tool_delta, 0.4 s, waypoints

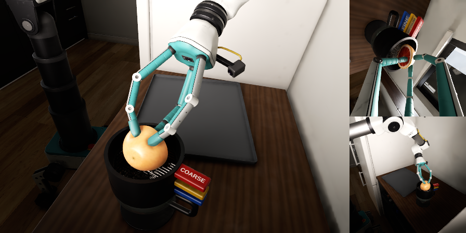R -29 245 246, -42 65 -64, -37 -76 -53, 19, tips 0 -6 196, 15 14 199, -12 18 198. Base. Camera 440, 3 63 77, 100 -5 0

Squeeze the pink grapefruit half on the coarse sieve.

R498487512502499499544t500535481i448465466m548461467 B500500500
